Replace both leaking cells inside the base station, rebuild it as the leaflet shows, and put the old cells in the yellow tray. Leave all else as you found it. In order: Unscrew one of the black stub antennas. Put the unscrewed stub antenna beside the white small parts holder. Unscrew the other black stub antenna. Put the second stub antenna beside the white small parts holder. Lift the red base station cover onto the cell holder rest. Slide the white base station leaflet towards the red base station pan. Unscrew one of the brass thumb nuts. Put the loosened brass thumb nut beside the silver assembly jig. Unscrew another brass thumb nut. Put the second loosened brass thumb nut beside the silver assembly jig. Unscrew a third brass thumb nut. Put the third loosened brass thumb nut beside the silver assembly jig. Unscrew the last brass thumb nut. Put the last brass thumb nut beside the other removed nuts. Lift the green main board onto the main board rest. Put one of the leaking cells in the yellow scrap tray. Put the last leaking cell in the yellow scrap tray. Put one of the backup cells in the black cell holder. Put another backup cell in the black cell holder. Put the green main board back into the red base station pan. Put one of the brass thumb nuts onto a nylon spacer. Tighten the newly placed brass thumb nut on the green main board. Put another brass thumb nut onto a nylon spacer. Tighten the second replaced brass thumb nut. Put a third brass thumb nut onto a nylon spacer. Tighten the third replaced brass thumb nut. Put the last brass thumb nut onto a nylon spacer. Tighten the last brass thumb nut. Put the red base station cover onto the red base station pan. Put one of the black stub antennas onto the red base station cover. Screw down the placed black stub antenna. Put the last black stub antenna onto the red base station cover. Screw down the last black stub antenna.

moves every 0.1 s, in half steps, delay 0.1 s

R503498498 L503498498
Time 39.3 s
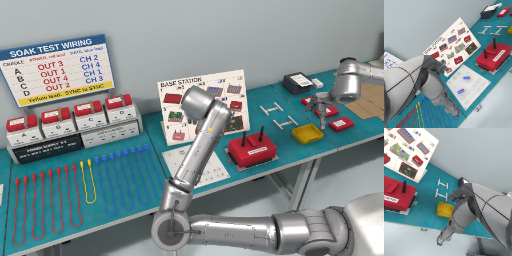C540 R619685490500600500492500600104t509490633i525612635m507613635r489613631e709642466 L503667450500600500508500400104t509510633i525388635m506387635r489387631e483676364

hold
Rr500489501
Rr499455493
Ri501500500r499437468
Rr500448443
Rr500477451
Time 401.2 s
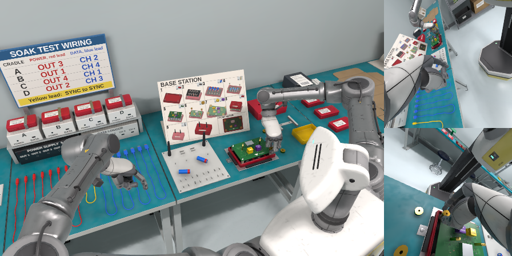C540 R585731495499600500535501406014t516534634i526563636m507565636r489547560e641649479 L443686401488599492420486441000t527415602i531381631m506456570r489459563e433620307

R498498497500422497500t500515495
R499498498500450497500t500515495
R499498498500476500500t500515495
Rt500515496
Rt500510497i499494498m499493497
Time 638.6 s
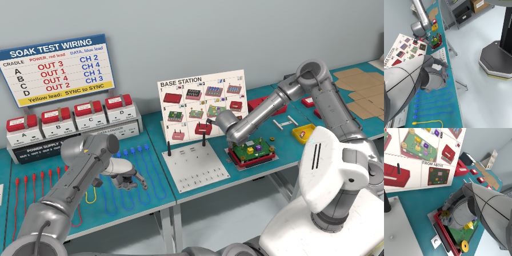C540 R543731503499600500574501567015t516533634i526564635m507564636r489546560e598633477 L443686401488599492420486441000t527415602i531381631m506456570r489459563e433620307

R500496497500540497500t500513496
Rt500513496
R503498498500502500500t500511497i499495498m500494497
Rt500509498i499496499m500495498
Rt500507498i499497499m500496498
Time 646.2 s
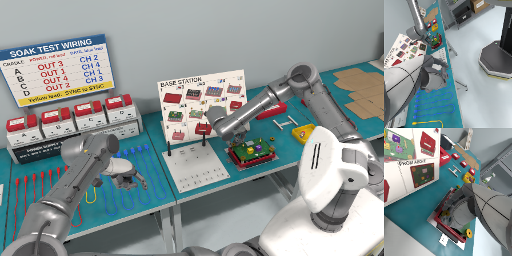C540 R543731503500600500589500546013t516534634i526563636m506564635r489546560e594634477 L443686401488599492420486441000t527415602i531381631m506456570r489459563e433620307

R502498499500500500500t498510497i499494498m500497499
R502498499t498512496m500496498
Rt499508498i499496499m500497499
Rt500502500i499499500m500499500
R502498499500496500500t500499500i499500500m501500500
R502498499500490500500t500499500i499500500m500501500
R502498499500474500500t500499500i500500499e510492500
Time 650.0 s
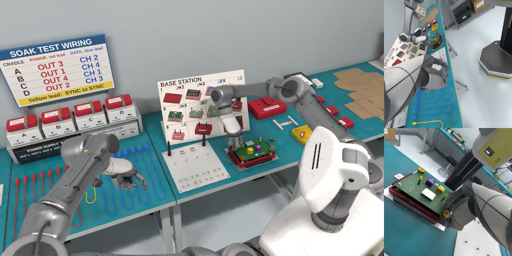C540 R543731503501600500538500408024t515531634i526571635m507571635r489543571e592649479 L443686401488599492420486441000t527415602i531381631m506456570r489459563e433620307

Rt501505500i500495500m500495500
Rt500500499i500495500m500495500
Ri500495500m500494500
Rt501505499i500499500m500498499
R503498500500504500500t501512498i499498499m500497498r500500498
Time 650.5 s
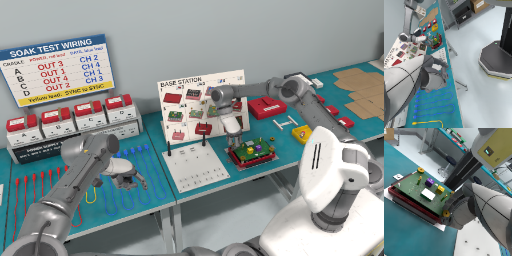C540 R543731503501600500538500407016t515532634i526564636m507564636r489543571e592649479 L443686401488599492420486441000t527415602i531381631m506456570r489459563e433620307

R503498500500514500500t502514497i499497498r500500497
R503498500500526500500t501512497m499496497r500500497
R503498498501544502500t501511497i499495498m499494497r500500497
R505498496501564502500t501512496i499494498r500500497
R506498498500586503500t501514496i499493498m500494498r500500497e570490512
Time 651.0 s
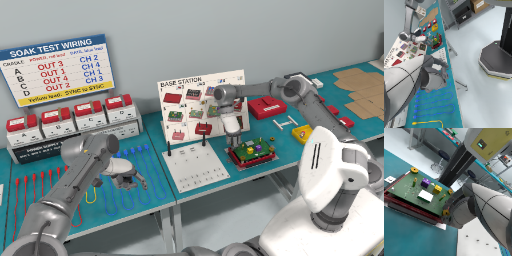C540 R543731503501600500514500401014t516535634i526565635m506565635r489543567e599649481 L443686401488599492420486441000t527415602i531381631m506456570r489459563e433620307

R504498499498604501500t501515496m500494498r500501497
R504498499498612501500t501515496r500501497
R503498498500614503500t501515496i498493498r500501497
R503498498501612502500t501515496
R503498498500612503500t501515496r500501498
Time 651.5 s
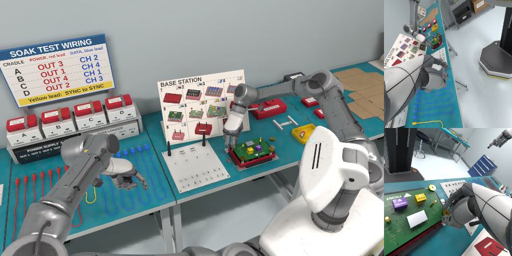C540 R543731503501600500428501430013t516535634i526565635m506564635r489545562e624641481 L443686401488599492420486441000t527415602i531381631m506456570r489459563e433620307

R503498498501612504500t501514495m500493497
R502498499502614503500t501515495r500502499
R500498497501614502500t501514495
R498496497500608503500t501514496
R499496498501590502500t501515496m500494498e453432481
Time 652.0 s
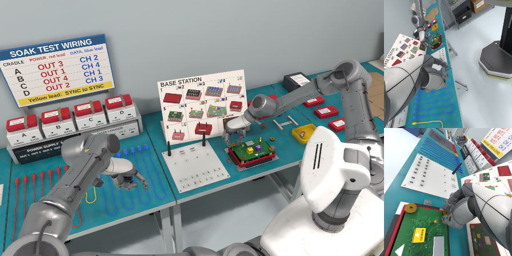C540 R543731503500600499403501523013t516535634i526565635m507564635r489547560e630625475 L443686401488599492420486441000t527415602i531381631m506456570r489459563e433620307

R502496499503570500500t501515496
R506498498503558498500t501517495i499495498m500496498e471482495
R504498499503560498500t501516495i499493498m500494498e476498501
R502498499502578499500t501516495e475516510
R502498499502598499500t501515495m500494497e469538519
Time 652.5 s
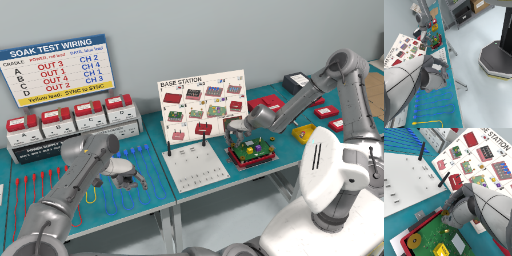C540 R543731503499600499435500576013t516535634i526565635m507564635r489547560e624621474 L443686401488599492420486441000t527415602i531381631m506456570r489459563e433620307

R500498497502610499500t501515495e461558525
R502498496500612497500t501515495e438552521
R502498496500612497500t501516496
R500498497502612496500t501515496
R500498497502614496500t501515496e393510492
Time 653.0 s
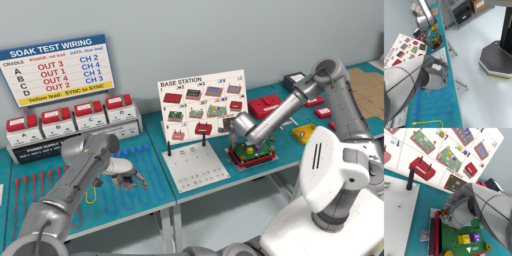C540 R543731503498600499517501598013t516535634i526565635m507564635r489547560e614630478 L443686401488599492420486441000t527415602i531381631m506456570r489459563e433620307

R500498497500608497500t501516495
R500498497500590497500t501516495m499494498
R503498498499568498500t501515495
R503498498499538498500t501515495
Rt501515495
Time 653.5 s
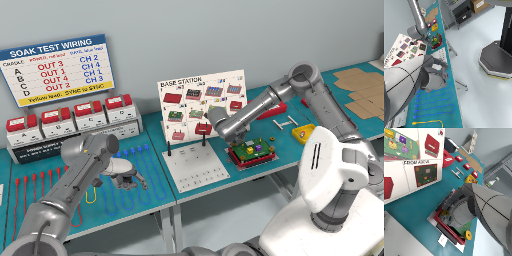C540 R543731503499600500588501548013t516535635i526565635m506564635r489547560e595634477 L443686401488599492420486441000t527415602i531381631m506456570r489459563e433620307

Rt501515495
Rt500515495
Rt500515495
Rt500511497i498494498m500496498
Rt500504499i499498499m500498499
R503498500500498500500t500499500i500501500m500501500
R503498500500492500500
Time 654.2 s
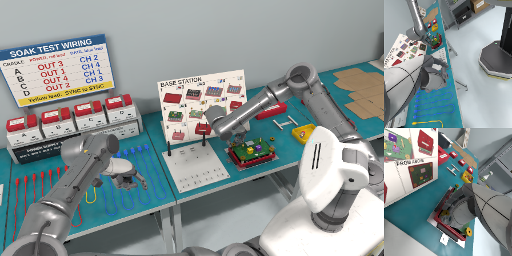C540 R543731503500600500589500547015t516534635i526566635m506565635r489547560e594634477 L443686401488599492420486441000t527415602i531381631m506456570r489459563e433620307

R502498499500480500500i500501500m500501500
R503498500501446502500t500499500i500501500m500501500e527486502
R503498500501410502500t500497500i500503500m500503500
R503498498500392500500t499495500i500505500m500506500r500499503
R505500496498390501500r500497506e587492508
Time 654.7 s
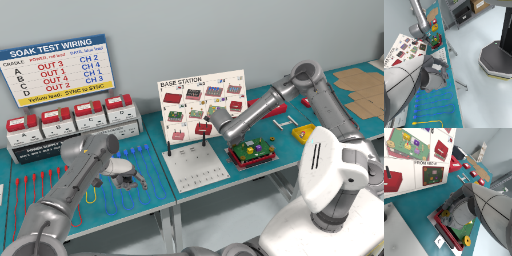C540 R542731503500600500558499582021t515531635i526568636m506568636r489547560e604631478 L443686401488599492420486441000t527415602i531381631m506456570r489459563e433620307

R504500499500390503500t500499500m500503500r500497507
R503500498500388503500r500498507e602500502
R503500498500388503500
R503498498500388503500i499500500r500500503e612526497
R504498499497390502500
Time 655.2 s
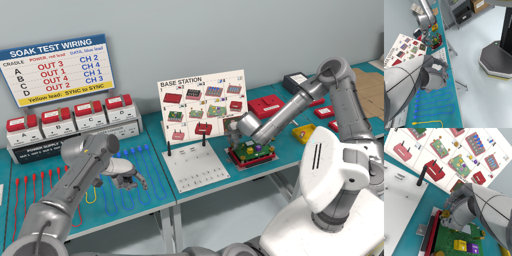C540 R542731503501600500463500593027t515529635i526572636m506572636r489543570e630632478 L443686401488599492420486441000t527415602i531381631m506456570r489459563e433620307

R504498502498390504500r500500501e555498490
R503498500498388504500
R502498499500392503500
R500496500500412503500
R500494503500432503500e440476498
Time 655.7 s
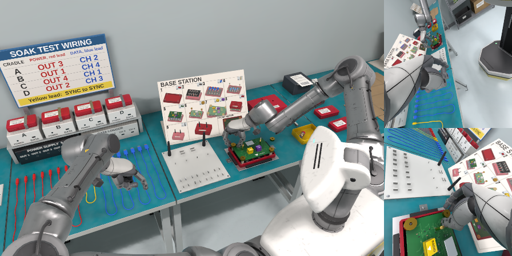C540 R543731502501600500405501530026t515529634i525572636m506572636r489543571e633626475 L443686401488599492420486441000t527415602i531381631m506456570r489459563e433620307

R501496502498442501500e459504506
R507502499497442500500e466520511
R503498500497424500500e463542518
R500498500497402500500e461570525
R503500500499392498500e455592530
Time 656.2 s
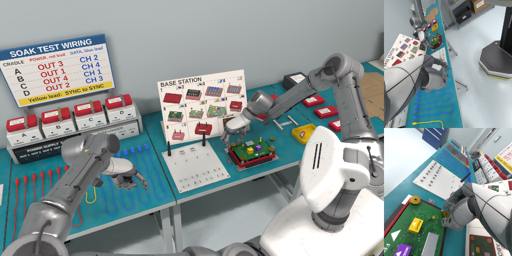C540 R542730503499600501408500461027t515529635i525572636m506572636r489543571e621630478 L443686401488599492420486441000t527415602i531381631m506456570r489459563e433620307

R503502500499390498500e447600526
R506502501498390497500e428596518
R504500499499394496500
R500500497498418497500
R498498497499448498500
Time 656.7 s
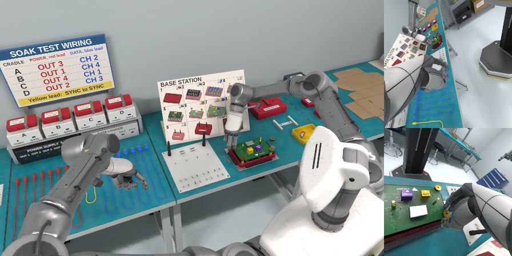C540 R543731503499600500480500402027t515529635i525572636m506572636r489543571e605647482 L443686401488599492420486441000t527415602i531381631m506456570r489459563e433620307

R502498499500474497500
R502498499
hold
R502498499500500500500
Rt500503500i500498500m501498500
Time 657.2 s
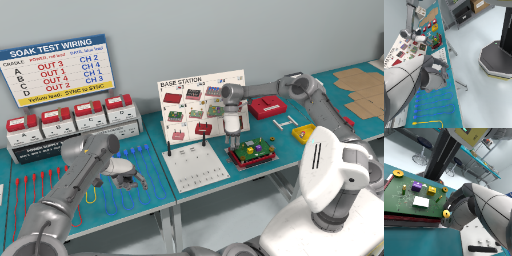C540 R543731503501600500496500400027t515529635i525572636m506572636r489543571e602648481 L443686401488599492420486441000t527415602i531381631m506456570r489459563e433620307

R502498499t501506500i500495500m501495500
R502500499t501506500i500495500m500495500
R502500499500502500500t500501500i500494500m500494500
Ri500494500m500494500
Ri500496500m500499500
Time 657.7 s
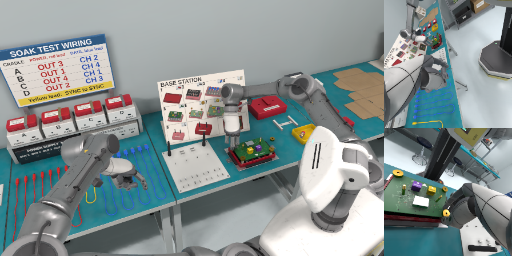C540 R543731503501600500496500400017t515532635i525565636m507566636r489543571e602648481 L443686401488599492420486441000t527415602i531381631m506456570r489459563e433620307

Rt501510498i500497499m500497498r500500499
Rt502518495i499495498m499494497r500500497
R503500500500504500500t502520494i499494497m499493496
R502498499500512500500t502515495m499494497r500500497
R503498498500526500500t501513496m500494497r500500497
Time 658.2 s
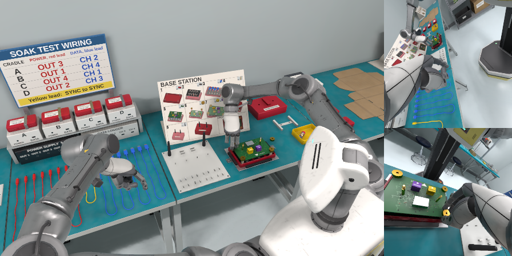C540 R543731503501600500492500400014t516535634i526565635m506565635r489543568e602648481 L443686401488599492420486441000t527415602i531381631m506456570r489459563e433620307

R503498498501546502500t501513496r500500497
R503498498501564502500t501514496i498493498r500500497
R503498498501586502500t501516495i498492497m500493497r500501497e575480502
R503498498500602503500t501518494i498491497r500501497
R503498498500610503500t502519494m500492497r500501497
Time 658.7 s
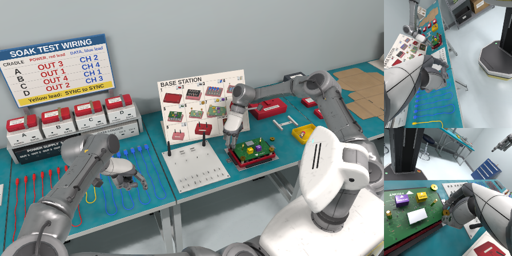C540 R543731503501600500434501425013t516535634i526565635m507565635r489544563e620643481 L443686401488599492420486441000t527415602i531381631m506456570r489459563e433620307

R502498499500612503500t502519494i498491497r500501498
R502498499500612503500t501518494m500493497
R502496499500614503500t501519494r500502499
R500498497501612502500t501519494
R498496497501608502500t501519494
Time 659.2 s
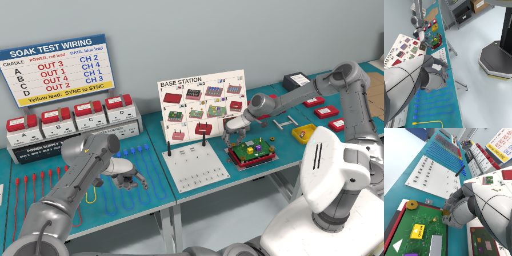C540 R543731503501600499400501505013t516535634i526565635m507565635r489546560e633634478 L443686401488599492420486441000t527415602i531381631m506456570r489459563e433620307

R498496497501590502500t501519494e451434482
R502496499503572500500t501519494
R504498499503560498500t502521493m500494498e472484496
R502498499503562500500t502519493e477502503
R502498499502582499500t501519493e476522511
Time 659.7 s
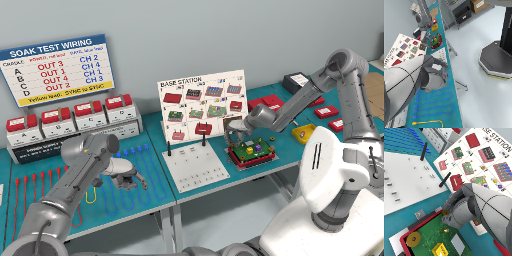C540 R543731503499600499432500573013t516535634i526564635m507565635r489547560e625620474 L443686401488599492420486441000t527415602i531381631m506456570r489459563e433620307

R500498500502600499500t501519494e469542519
R502498499500610497500t502519494e461562525
R502498499500612497500t502519494m499493497
R503498498500612497500t502520493
R500498497503612498500t502519493
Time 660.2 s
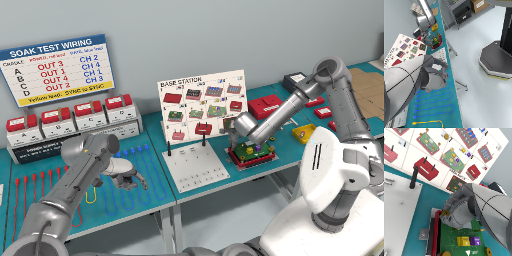C540 R543731503499600499520501598013t516535634i526564635m506564635r489547560e613630478 L443686401488599492420486441000t527415602i531381631m506456570r489459563e433620307

R502498499502612496500t501519494
R502498499500606497500t501519494e411520493
R502498499500590497500t501519494
R503498498500566497500t501519494
R503498498499536498500t501518494
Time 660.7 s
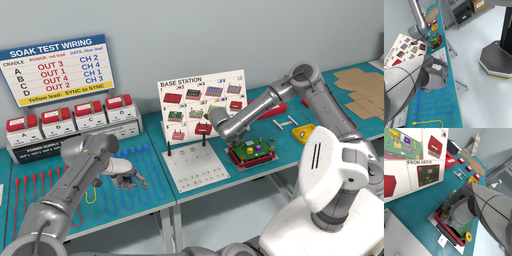C540 R542731503500600500586500551013t516535634i526564635m506565635r489547560e595634477 L443687401488599492420486441000t527415602i531381631m506456570r489459563e433620307

Rt501518494
Rt501518494
R503498498t501518494
Rt501513496i498494498m500495498
R503496498t500504499i499498499m500498499
Rt500499500i500501500m500501500
hold
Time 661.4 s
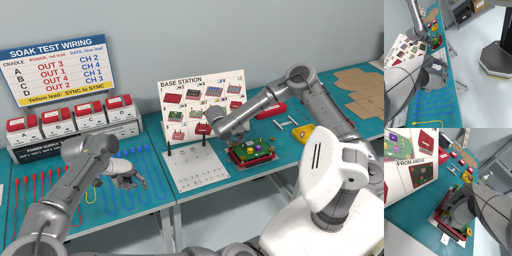C540 R542731503500600500589500546015t516534634i526565635m506566635r489547560e594634477 L443686401488599492420486441000t527415602i531381631m506456570r489459563e433620307

R504490499t500499500i500501500m500501500
R503468500
R504448502501494502500t500498500i500503500m500503500
R514442505500474500500t499494500i500507500m500507500r500498504
R527450509500450500500i500508500m500507500r500497507e556460497
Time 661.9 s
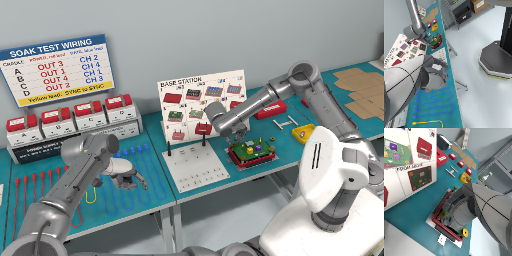C540 R543724503500600500587500549020t515532634i526568635m506568635r489547560e598629476 L443686401488599492420486441000t527415602i531381631m506456570r489459563e433620307

R539470515500426500500i499505500m500505500r500497507e581468500
R545490516500412500500r500499506e604484503
R548500516500408500500r500500504e619502504
R546500517500406500500e627506498
R546500517498406501500e631512490
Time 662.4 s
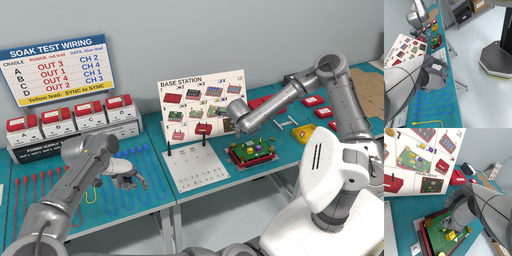C540 R553719507501600500534499594031t515527634i525574635m506575635r489544570e625624476 L443686401488599492420486441000t527415602i531381631m506456570r489459563e433620307

R548502516498406501500r500500501e635516481
R549502518500406503500e630522472
R549500518500406503500e622532468
R549500518500408503500
R546500517500412503500e577516468
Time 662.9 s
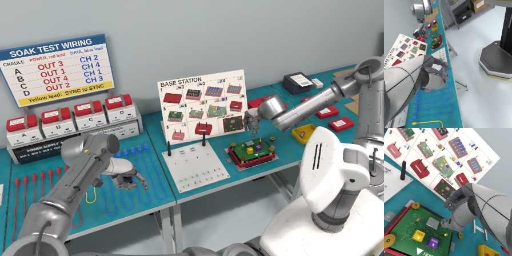C540 R564719511502600500452501588031t515527634i525574635m506575635r489544571e657629468 L443686401488599492420486441000t527415602i531381631m506456570r489459563e433620307

R537500515498428504500e541502478
R527498512498446504500
R521498511498454501500
R523498510500456500500e476464498
R524500512502458499500e487488503
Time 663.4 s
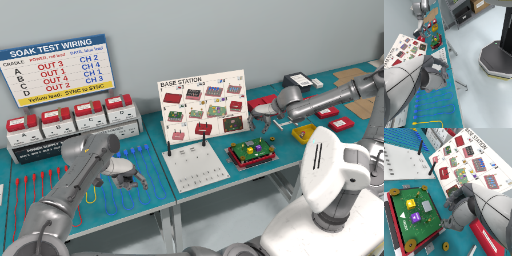C540 R572719515500600500412500548031t515527634i525574635m506575635r489544571e661624464 L443686401488599492420486441000t527415602i531381631m506456570r489459563e433620307

R526504510502458499500e506526508
R529508508500458500500e516548511
R532508508498456501500e519556511
R537516512499458498500e510554513
R544526514499464498500e501546514
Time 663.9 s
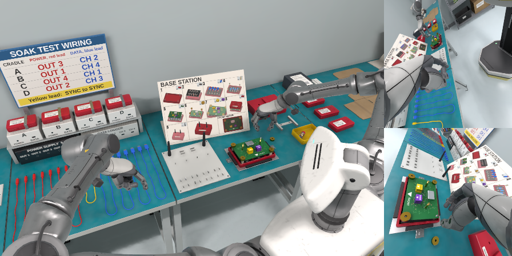C540 R579721518499600501401499512031t515527634i525574635m506575635r489544571e665634466 L443686401488599492420486441000t527415602i531381631m506456570r489459563e433620307

R548536516499476498500e499534511
R546542517
R538538513
R529530508500500500500
R515514503
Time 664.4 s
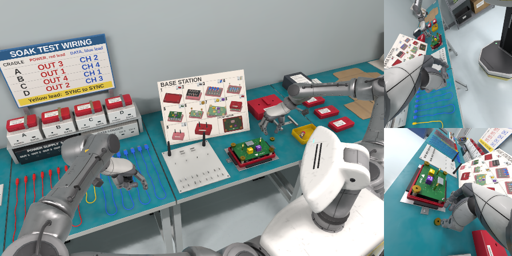C540 R590731522500600500400500498031t515527634i525574635m506575635r489544571e666641467 L443686401488599492420486441000t527415602i531381631m506456570r489459563e433620307

R506504501
hold
hold
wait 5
R502510493
R503524490498500501500
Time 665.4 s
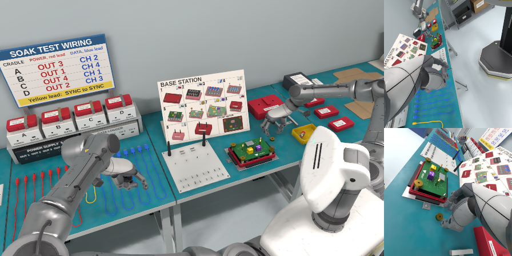C540 R591732523500600500400500498031t515527634i525574635m506575635r489544571e666642467 L443686401488599492420486441000t527415602i531381631m506456570r489459563e433620307

R504528492
R502522496
R500518497
R500516497
R502510499
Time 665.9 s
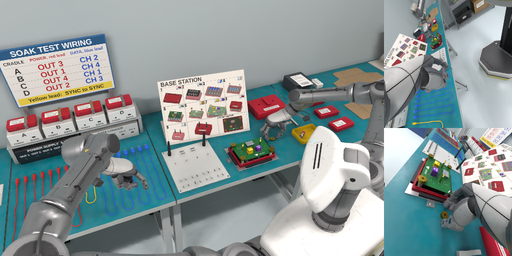C540 R592739522500600499400500497031t515527634i525574635m506575635r489544571e666645468 L443686401488599492420486441000t527415602i531381631m506456570r489459563e433620307

hold
hold
hold
Rt501504500i500497500m500496500
Rt501506500i500496500m500495500
Ri500496500m500495500
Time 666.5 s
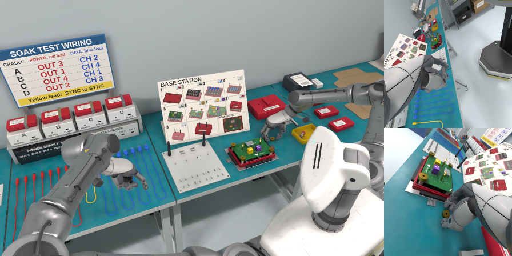C540 R592740522500600500400500497025t515530634i525572635m506571635r489544571e666645468 L443686401488599492420486441000t527415602i531381631m506456570r489459563e433620307

Rt501505500i500495500m500495500
Rt501505500i500496500m500495500
Rt501505500i500495500m500495500
Rt500501500i500499500m500499500
Rt501506498i500498499m500497498r500500499
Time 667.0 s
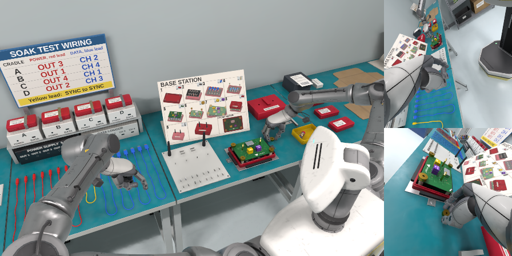C540 R592740522499600500400499497017t516534635i526567636m506566636r489544571e666645468 L443686401488599492420486441000t527415602i531381631m506456570r489459563e433620307

Rt501512496i499496498m500495497r500500497
Rt501515495i499493498m500493497
Rt501514496r500500497
Rt501513496r500500497
Rt501513496m500493497r500500497
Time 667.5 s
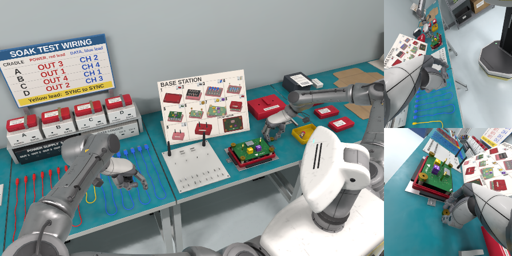C540 R592740522500600500400500498014t516536634i526567635m507566635r489544567e666645468 L443686401488599492420486441000t527415602i531381631m506456570r489459563e433620307

Rt501513496r500500497
R500494497t501513496r500501497
R500486497t501513496r500501497
R500478497t501513496r500501497
R500470497t501513496
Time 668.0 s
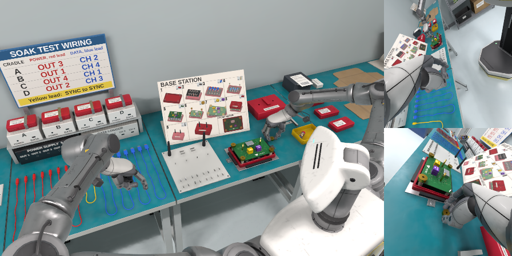C540 R592738522499600500400499498014t516536634i526567635m507566635r489545562e666644468 L443686401488599492420486441000t527415602i531381631m506456570r489459563e433620307

R500468497t501513496r500501498e498482497
R500470500t501513496e496484498
R500478500t501513496r500502499
R502488499t501513496
Rt501513496
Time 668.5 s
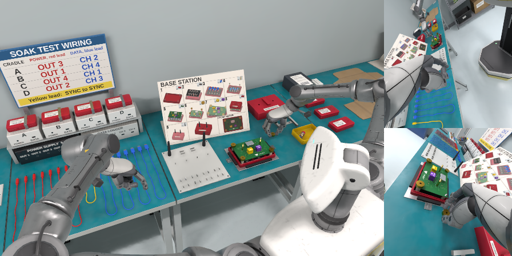C540 R592732522499600500400499498014t516536634i526567635m507566635r489547560e667641466 L443686401488599492420486441000t527415602i531381631m506456570r489459563e433620307

R500498497t501513496
Rt501513496
Rt501513496e500510503
Rt501513496e507518499
Rt501513496e513528497
Rt501513496i498493497e513536500
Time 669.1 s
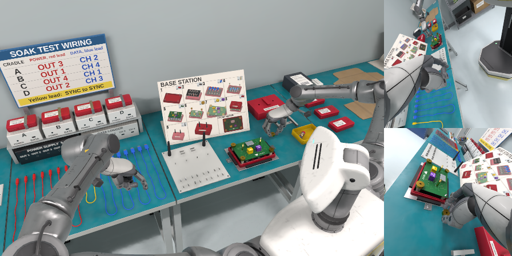C540 R592732522500600500400500498014t516536634i526567635m507566635r489547560e669644466 L443686401488599492420486441000t527415602i531381631m506456570r489459563e433620307

Rt501513496e513532497
Rt501513496i499493498e508532501
Rt501513496
Rt501513496
Rt501513496
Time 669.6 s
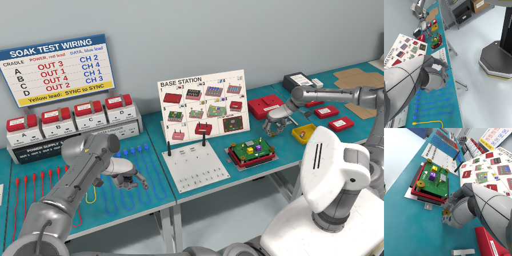C540 R592732522500600500400500497014t516536634i526567635m507566635r489547560e671650465 L443686401488599492420486441000t527415602i531381631m506456570r489459563e433620307

Rt501513496
Rt501513496
R500496497t501513496
R498480497t501513496
R491462495500498500500t501513496
R477442490500486500500t501513496
R465432484500470500500t501513496
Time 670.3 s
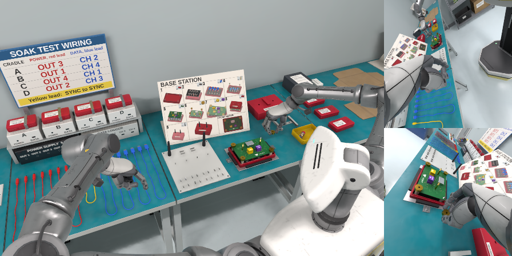C540 R590725521499600500400499494014t516536634i526567635m507566635r489547560e671648465 L443686401488599492420486441000t527415602i531381631m506456570r489459563e433620307

R453448481500448500500t501513496
R446474479500428500500t501513496
R448498479499426498500t501513496
R457510483499438498500t501513496
R472518486500460500500t501513496
